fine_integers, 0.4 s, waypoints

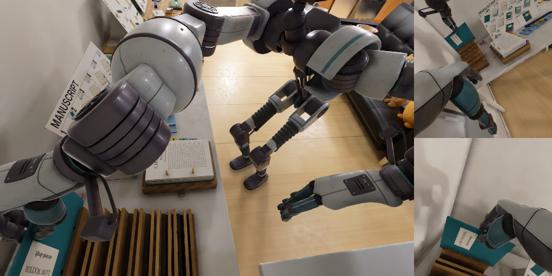R 994 285 264, 31 2 -95, 87 -42 27, 0, tips 22 48 153, 30 67 154, 6 68 154. L 475 479 156, 0 0 -100, -92 39 0, 119, tips 22 14 152, 30 -130 154, 6 -130 154. Base. Camera 820 481 614, -37 -52 -77, -86 50 8
99386,28516,26388,24891,16028,4150,0,2174,4763,15272,3041,6657,15432,624,6772,15396,47520,47889,15650,-17357,26154,-17,11900,2154,1362,15192,2990,-12962,15359,580,-13013,15448,0,0,0

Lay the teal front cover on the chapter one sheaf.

95648,26411,31970,26282,16101,3932,0,2365,6766,14537,2903,5475,14963,651,6186,15135,47500,47889,15654,-17367,26139,-15,11900,2154,1362,15192,2990,-12961,15360,581,-13012,15448,-2,17,0
